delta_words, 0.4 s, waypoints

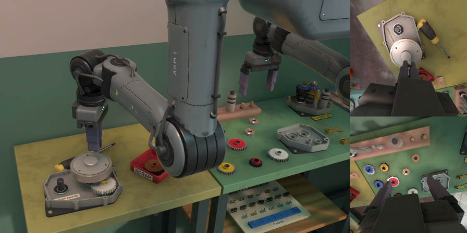R 293 526 1129, 0 100 0, 91 0 41, 94. L -171 551 804, 0 100 0, 12 0 99, 8. Base. Camera 682, 3 50 87, 100 -5 0

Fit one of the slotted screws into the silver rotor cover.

R right 0 L left 33 up 1 near 40 ccw 12 close 1 B500501500
